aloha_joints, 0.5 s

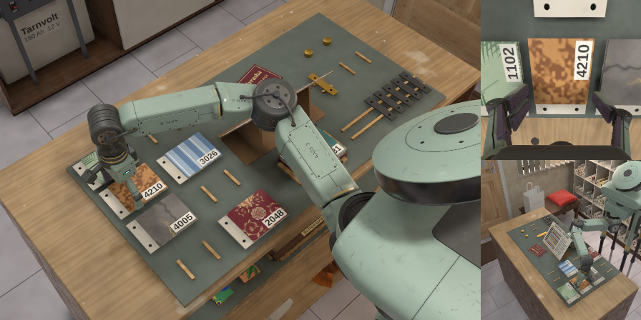R joints 22 107 -91 82 -74 91 -25, 772 194 43, 0 0 -100, -99 11 -1, 104. Torso joints 599. Base. Camera 31 569 1198, 41 -44 -80, -74 -68 -1
[0.388, 1.863, -1.593, 1.424, -1.284, 1.593, -0.429, 0.87, 0.599, 0.000, 0.000, 0.000]

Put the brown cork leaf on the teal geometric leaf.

[0.392, 1.846, -1.607, 1.440, -1.301, 1.570, -0.427, 0.75, 0.599, 0.000, 0.000, 0.000]
